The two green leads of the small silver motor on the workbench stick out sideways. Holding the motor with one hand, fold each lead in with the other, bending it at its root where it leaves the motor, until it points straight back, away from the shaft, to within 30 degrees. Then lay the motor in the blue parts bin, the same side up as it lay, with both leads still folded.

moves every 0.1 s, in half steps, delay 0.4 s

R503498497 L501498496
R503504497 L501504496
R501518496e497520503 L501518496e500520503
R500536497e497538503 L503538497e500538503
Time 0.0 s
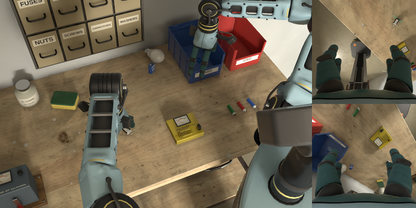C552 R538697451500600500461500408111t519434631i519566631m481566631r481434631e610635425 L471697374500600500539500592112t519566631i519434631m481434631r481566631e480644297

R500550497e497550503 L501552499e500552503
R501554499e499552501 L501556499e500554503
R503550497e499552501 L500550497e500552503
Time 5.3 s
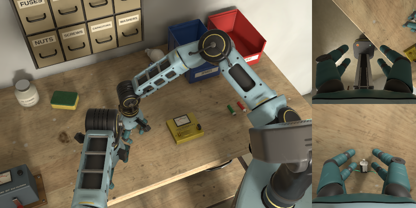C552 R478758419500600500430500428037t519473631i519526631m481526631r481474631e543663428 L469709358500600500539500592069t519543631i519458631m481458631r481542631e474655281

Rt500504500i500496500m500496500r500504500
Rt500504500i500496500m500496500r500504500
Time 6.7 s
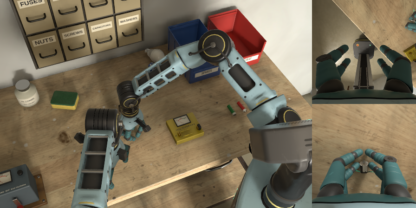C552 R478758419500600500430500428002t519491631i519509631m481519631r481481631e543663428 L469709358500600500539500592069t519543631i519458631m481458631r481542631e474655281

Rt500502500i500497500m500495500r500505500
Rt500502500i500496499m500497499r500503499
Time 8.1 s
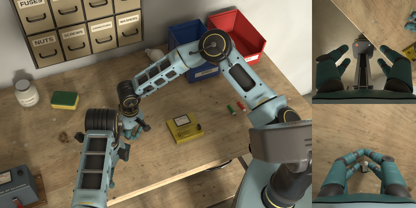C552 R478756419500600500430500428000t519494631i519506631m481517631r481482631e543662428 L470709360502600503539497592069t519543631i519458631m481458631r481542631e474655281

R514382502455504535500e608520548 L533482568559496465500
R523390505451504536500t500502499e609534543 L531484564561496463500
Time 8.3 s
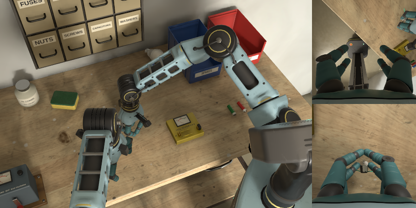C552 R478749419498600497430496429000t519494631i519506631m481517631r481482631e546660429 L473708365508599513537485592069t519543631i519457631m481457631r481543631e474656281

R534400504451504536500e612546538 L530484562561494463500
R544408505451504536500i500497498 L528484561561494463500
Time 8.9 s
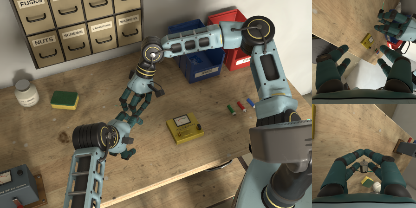C552 R482721419469587462435452441000t519493631i519506631m481517631r481482631e572662439 L481703384534574558522434572069t519543631i519457631m481457631r481543631e468669276

R589440506451502536500 L533486568561494463500
R594440507452502535500 L536486571561494463500
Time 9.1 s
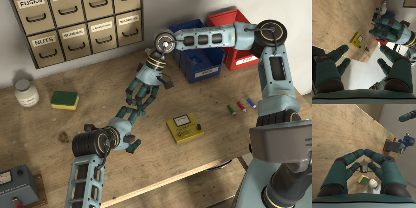C552 R486714420459577451440437450000t519493631i519507630m481517631r481482631e583667441 L484701389540560569513421560069t519543631i519457631m481457631r481543631e467676275

R595440506453502533500 L540484575559494465500
R592444506457502529500e569588452 L543484575555494466500
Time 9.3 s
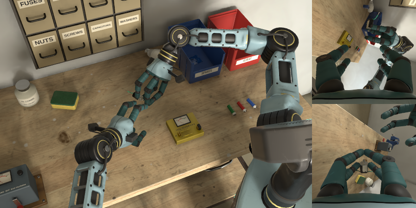C552 R491709420453568444445428458000t519494630i519507630m481517631r481482631e593675442 L486700394544547577506413550069t519543631i519457631m481457631r481543631e467684275

R579450502467500524500e549566458 L541486568541494476500
R562460503475500518500e537546466 L538488556528494482500
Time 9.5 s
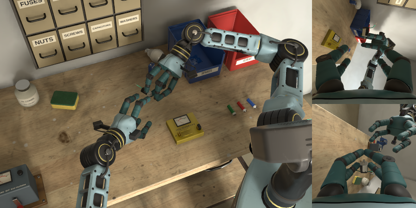C552 R500703421444551435456415472000t519494630i519507630m481517631r481482631e602684440 L490698401547524585494405530069t519543631i519457631m481457631r481543631e468693278

R538474500 L527490536
R518488498 L515494516
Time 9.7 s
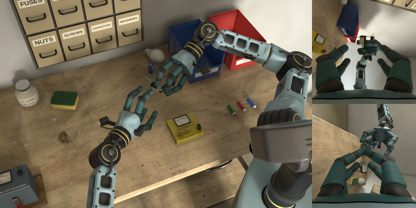C552 R507697422439536430464408484000t519494630i519507630m481517631r481482631e610694436 L493697408548505588484402514069t519543631i519457631m481457631r481543631e471704283

hold
R503498497
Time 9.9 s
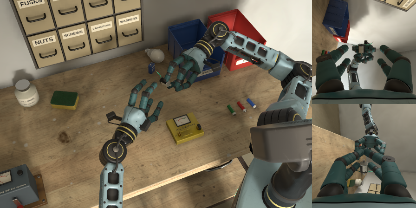C552 R514693422436525427471405493000t519494630i519507630m481517631r481482631e615700432 L497695414547491588477403503069t519543631i519457631m481457631r481543631e477714289

hold
L503498497501500501500
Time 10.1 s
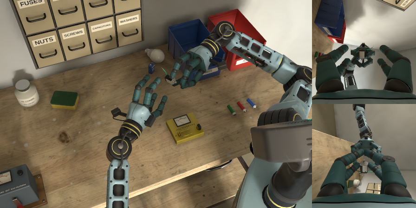C552 R517691423435520426473404497000t519494630i519507630m481517631r481482631e617703430 L499694417545487588474404499069t519543631i519457631m481457631r481543631e481717293

hold
hold
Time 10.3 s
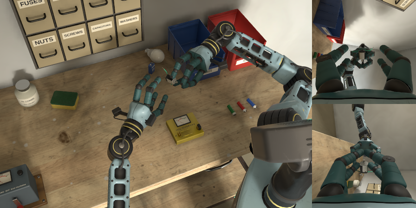C552 R517691422436520426474404497000t519494630i519507630m481517631r481482631e617704429 L499694418545486588473404498069t519543631i519457631m481457631r481543631e481717294

hold
R501498496
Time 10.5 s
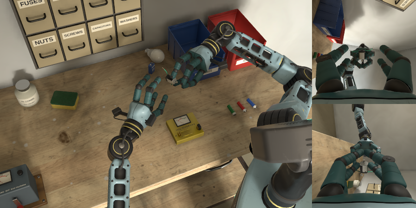C552 R517691422436520426474404498000t519494630i519507630m481517631r481482631e618704429 L499694418545486588473404498069t519543631i519457631m481457631r481543631e481717294

hold
R501498496
R500498494
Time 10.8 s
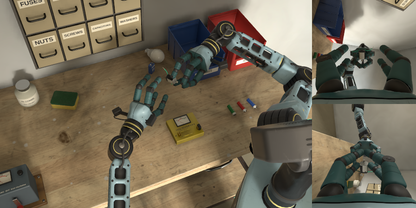C552 R517691423436520426474404498000t519494630i519507630m481517631r481482631e618704429 L499694418545486588474404498069t519543631i519457631m481457631r481543631e482717294

hold
R501498496
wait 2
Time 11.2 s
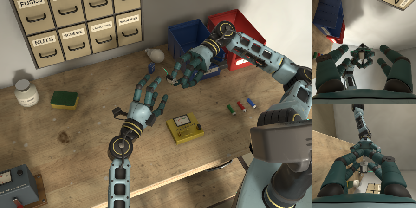C552 R517691422436520426474404498000t519494630i519507630m481517631r481482631e618704429 L499694418545486588474404498069t519543631i519457631m481457631r481543631e482717294

hold
hold
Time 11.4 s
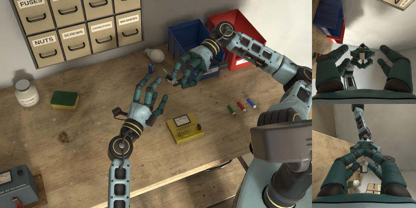C552 R517691422436520426474404498000t519494630i519507630m481517631r481482631e617704429 L499694418545486588474404498069t519543631i519457631m481457631r481543631e482717294

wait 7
Ri500496499
hold
L506496503
L518490516499500501500
L527486530
L534486537
L533488533499500501500
L527490524
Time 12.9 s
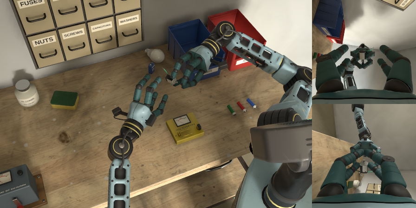C552 R517691422436520426474404498000t519494630i519507631m481517631r481482631e618704429 L499694418545486588474404498069t519543631i519457631m481457631r481543631e482717294

L515494516
L499500513
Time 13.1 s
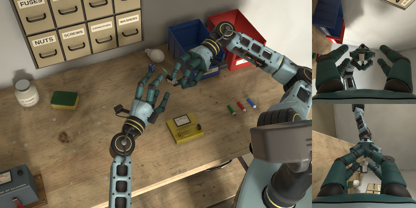C552 R517691422436520426474404497000t519493630i519507631m481517631r481482631e618704429 L501693420545486588474403498069t519543631i519457631m481457631r481543631e482716297

L489500512
L482494514
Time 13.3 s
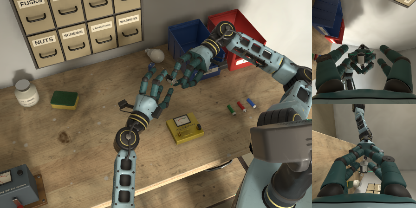C552 R517691422436520426474404498000t519493630i519507631m481517631r481482631e618704429 L504692423546487588474403499069t519543631i519457631m481457631r481543631e483715300

L479490514
L477490517
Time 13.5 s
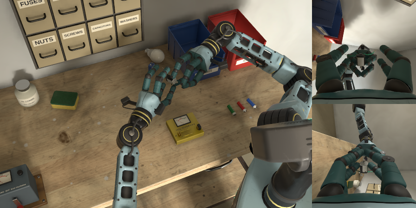C552 R517691422436520426474404498000t519493630i519507631m481517631r481482631e618704429 L506692426546487588475403499069t519543631i519457631m481457631r481543631e484714302

L477492517
L479490514
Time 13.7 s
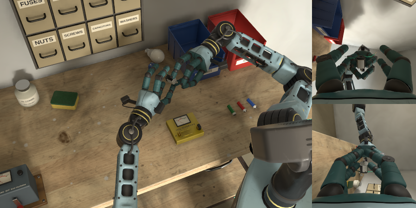C552 R517691422436520426474404497000t519493630i519507631m481517631r481482631e618704429 L505692427546487588475403499069t519543631i519457631m481457631r481543631e485713303

L485490508
L490490505
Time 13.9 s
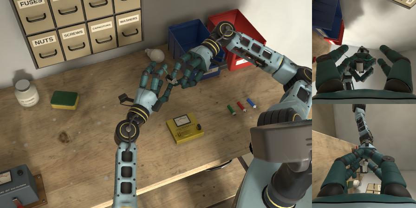C552 R517691422436520426474404498000t519493630i519507631m481517631r481482631e618704429 L503691429546487588475403499069t519543631i519457631m481457631r481543631e486712305

L500498497
L515512487
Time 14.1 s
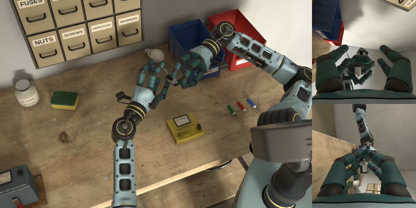C552 R517691422436520426474404497000t519493630i519507631m481517631r481482631e618704429 L501691430546487588475403499069t519543631i519457631m481457631r481543631e486711307

L529524478
L538530473
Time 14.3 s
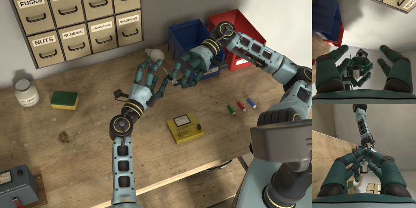C552 R517691422436520426474404498000t519493630i519507631m481517631r481482631e618704429 L500690432546487588475403499069t519543631i519457631m481457631r481543631e487710308

L537530474
Ri500497498 L530524479
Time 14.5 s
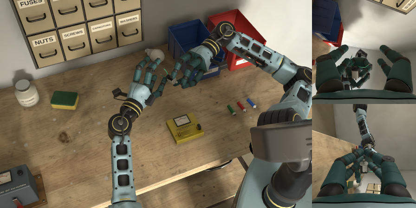C552 R517691422436520426474404498000t519493630i519507631m481517631r481482631e618704429 L499690432546487588475403499069t519543631i519457631m481457631r481543631e487710309

L521518486
L508514494
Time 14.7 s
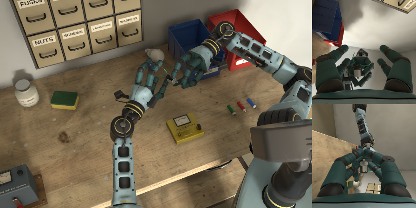C552 R517691422436520426474404498000t519493630i519507631m481517631r481482631e618704429 L501692431545487588475403499069t519543631i519457631m481457631r481543631e487712307

L497510503
L488506510
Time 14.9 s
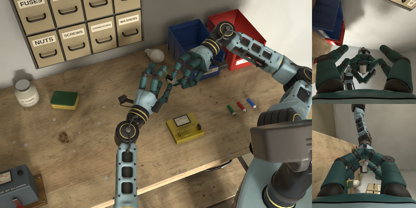C552 R517691422436520426474404498000t519493630i519507631m481517631r481482631e618704429 L504694428545487588475403499069t519543631i519457631m481457631r481543631e486714304

L484506515
L482508516
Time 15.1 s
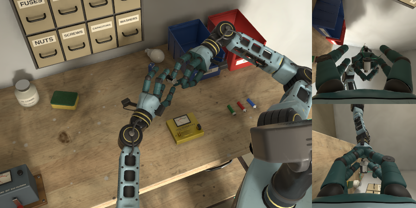C552 R517691422436520426474404498000t519494630i519507631m481517631r481482631e618704429 L506696427545487588475403499069t519543631i519457631m481457631r481543631e486716303

L485512513
L488514510
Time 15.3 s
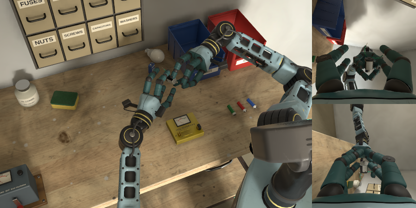C552 R517691422436520426474404498000t519494630i519507630m481517631r481482631e618704429 L506697427545487588475403499069t519543631i519457631m481457631r481543631e487717303

L492514509
L496510504
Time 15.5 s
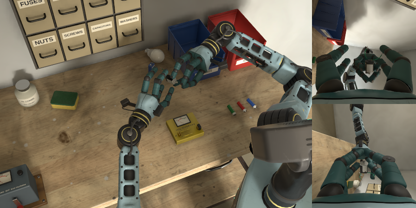C552 R517691422436520426474404498000t519494630i519507630m481517631r481482631e618704429 L505698429546487588475403499069t519543631i519457631m481457631r481543631e488716305

L497506500
L494498495
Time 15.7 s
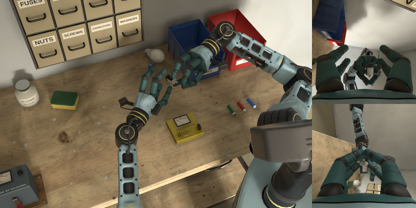C552 R517691422436520426474404498000t519494630i519507630m481517631r481482631e618704429 L503699431546487588475403499069t519543631i519457631m481457631r481543631e489716307

L487492485
L475488471
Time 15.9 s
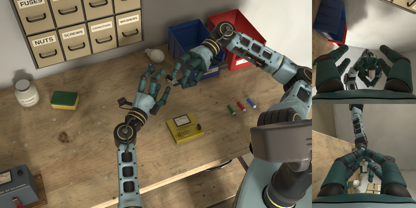C552 R517691422436520426474404498000t519494630i519507630m481517631r481482631e618704429 L502700431546487588475403499069t519543631i519457631m481457631r481543631e491716308

Ri500496499 L467484453
L465478435
